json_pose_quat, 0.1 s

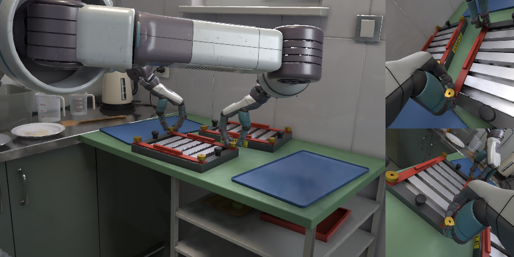R 748 -102 58, -1 -1 -100, -29 96 -1, 17, tips 21 40 152, 30 80 155, 6 74 153. L 712 182 58, 0 1 -100, -84 55 0, 17, tips 21 -39 152, 31 -78 154, 5 -75 153. Base. Camera -315 -945 477, 69 67 -27, 71 -71 2
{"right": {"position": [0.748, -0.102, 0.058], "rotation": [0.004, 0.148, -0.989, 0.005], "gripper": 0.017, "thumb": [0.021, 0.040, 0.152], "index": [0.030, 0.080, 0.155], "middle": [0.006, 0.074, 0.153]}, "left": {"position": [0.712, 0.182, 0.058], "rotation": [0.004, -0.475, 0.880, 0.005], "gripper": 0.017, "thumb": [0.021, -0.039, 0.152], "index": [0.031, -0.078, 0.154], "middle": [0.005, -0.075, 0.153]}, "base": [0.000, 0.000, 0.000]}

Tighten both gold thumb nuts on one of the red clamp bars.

{"right": {"position": [0.747, -0.102, 0.059], "rotation": [0.002, 0.026, -1.000, -0.001], "gripper": 0.002, "thumb": [0.024, 0.056, 0.147], "index": [0.030, 0.065, 0.151], "middle": [0.006, 0.072, 0.152]}, "left": {"position": [0.713, 0.182, 0.058], "rotation": [0.000, -0.364, 0.931, 0.000], "gripper": 0.002, "thumb": [0.023, -0.056, 0.147], "index": [0.030, -0.066, 0.150], "middle": [0.006, -0.070, 0.151]}}
